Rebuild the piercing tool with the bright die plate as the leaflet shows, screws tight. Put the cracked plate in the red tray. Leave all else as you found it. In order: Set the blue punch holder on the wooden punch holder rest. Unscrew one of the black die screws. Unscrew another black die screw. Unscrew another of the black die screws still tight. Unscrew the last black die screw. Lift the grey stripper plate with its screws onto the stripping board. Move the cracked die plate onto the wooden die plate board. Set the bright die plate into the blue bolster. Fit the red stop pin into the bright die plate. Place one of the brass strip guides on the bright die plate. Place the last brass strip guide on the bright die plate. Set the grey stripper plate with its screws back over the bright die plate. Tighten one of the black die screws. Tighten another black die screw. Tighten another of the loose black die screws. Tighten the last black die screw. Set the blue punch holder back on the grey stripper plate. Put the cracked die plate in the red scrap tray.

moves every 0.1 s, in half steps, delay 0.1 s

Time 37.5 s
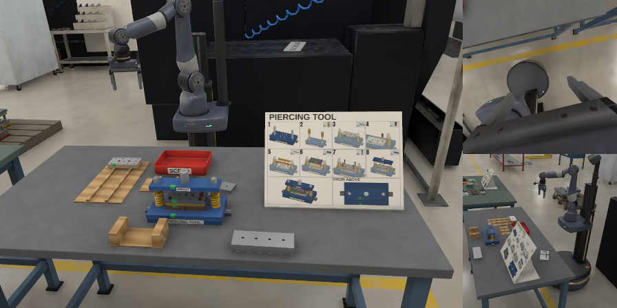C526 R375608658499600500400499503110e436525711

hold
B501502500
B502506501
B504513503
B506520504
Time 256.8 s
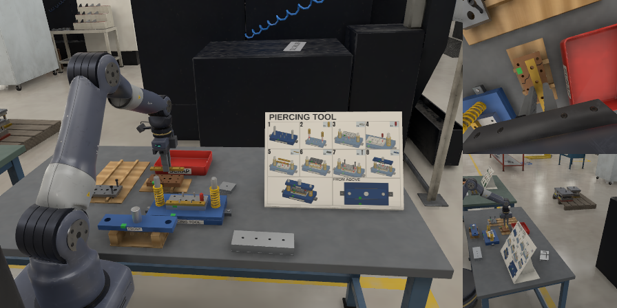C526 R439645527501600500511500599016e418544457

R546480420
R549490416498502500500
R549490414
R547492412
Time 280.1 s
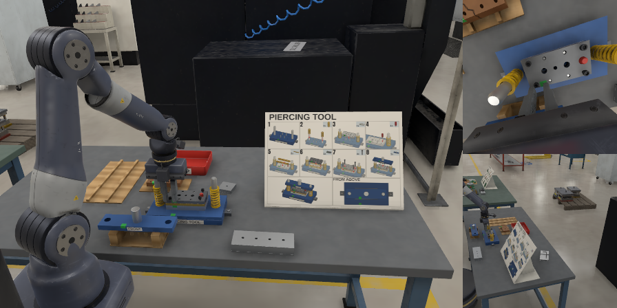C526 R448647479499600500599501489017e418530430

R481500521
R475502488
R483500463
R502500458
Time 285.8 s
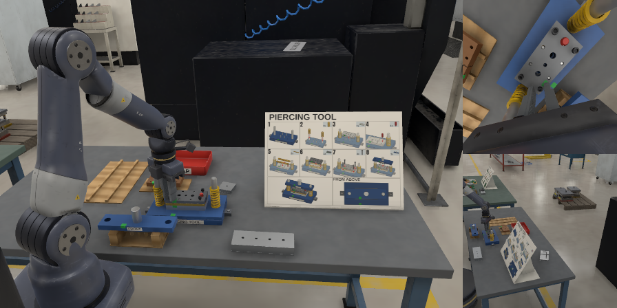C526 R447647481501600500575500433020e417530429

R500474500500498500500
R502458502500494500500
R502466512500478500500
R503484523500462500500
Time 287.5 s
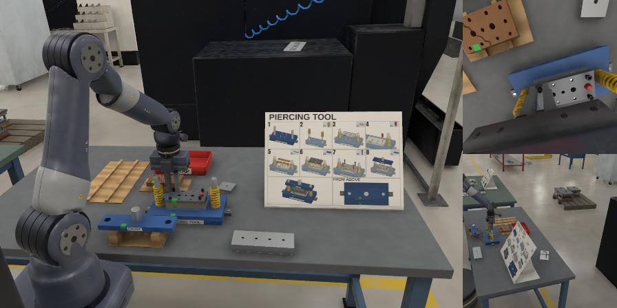C526 R448647491500600501599500488015e418532435

R500498484
R522500491
R526500516
R517500535
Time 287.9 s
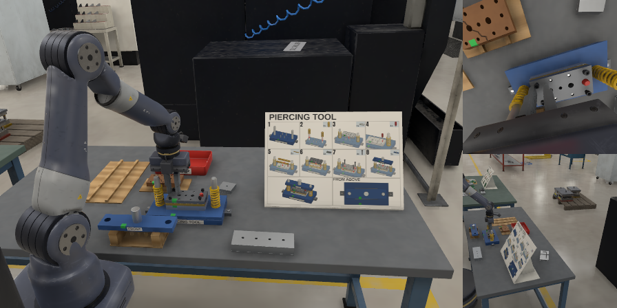C526 R450647490499600500599501488017e419533436

R497500534
R478500515
R474500482500500498500
R483498461
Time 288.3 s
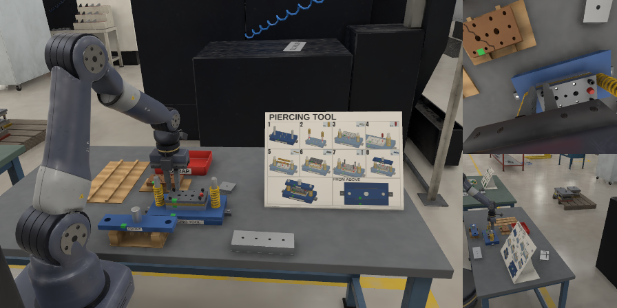C526 R448647493501600501599499489018e418533437

R503498464
R522500485
R526500516
R515500535
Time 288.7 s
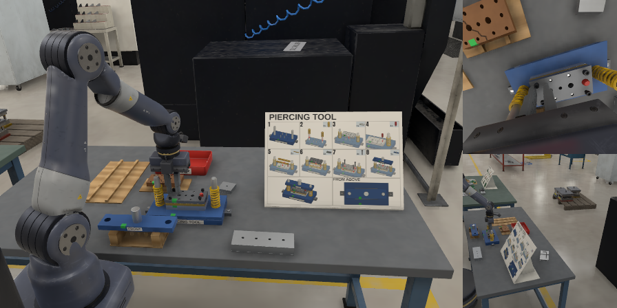C526 R450647490499600500599501489017e419533436

R497500532
R478498513
R474498484
R483498463
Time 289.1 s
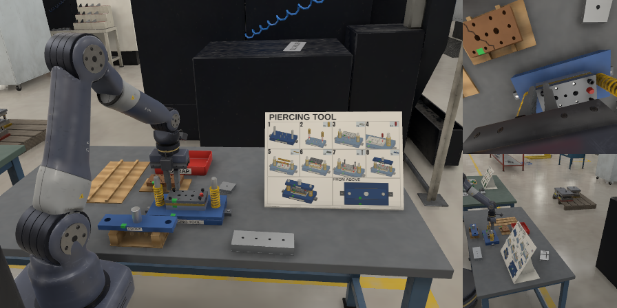C526 R448647493501600501599499489017e418533437

R503500466
R523500483
R526500514
R515498535
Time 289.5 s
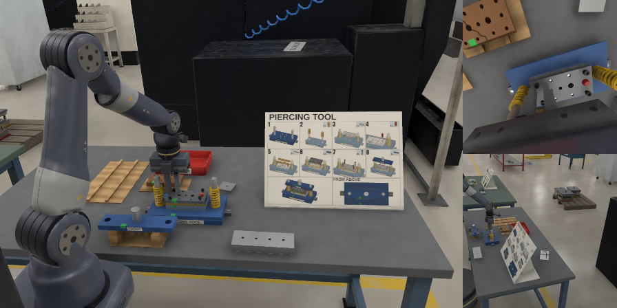C526 R450647490500600500599500489017e419533436

R497498534
R478498513
R474500484
R483500463
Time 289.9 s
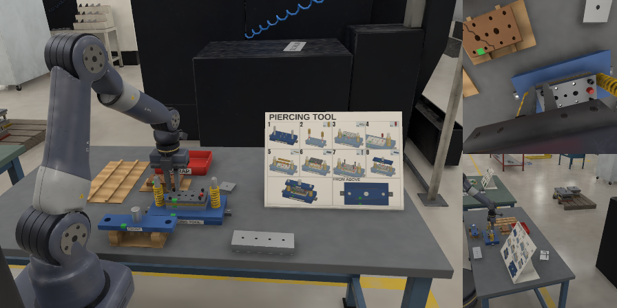C526 R448647493501600501599499489018e418533437

R503500464
R523498483
R526498514
R517500537
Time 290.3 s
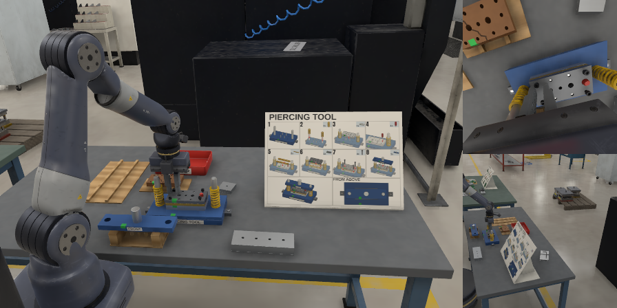C526 R450647490499600500599501489017e419533436

R497500534
R478498513
R474498482
R483498463
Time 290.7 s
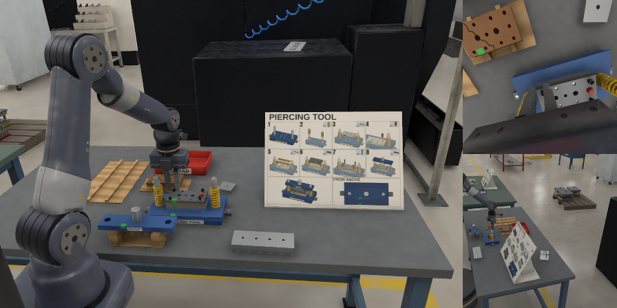C526 R448647493501600501599499489017e418533437

R503500466
R522500485
R526500514
R515500535
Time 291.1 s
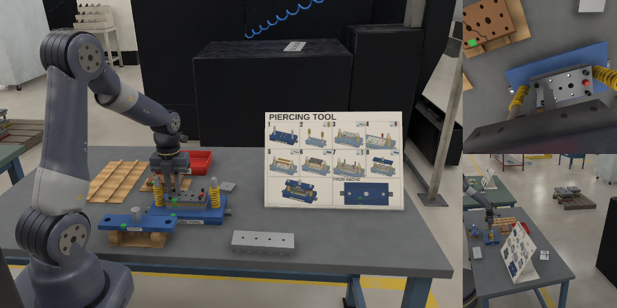C526 R450647490499600500599501489017e419533436

R497498532
R478498513
R474498484
R483500463
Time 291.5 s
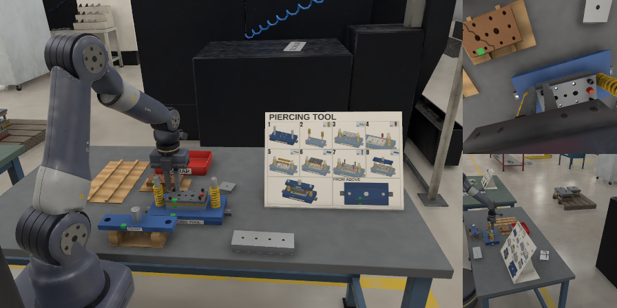C526 R448647493501600501599499489017e418533437

R503500464
R523500483
R526500514
R515500537
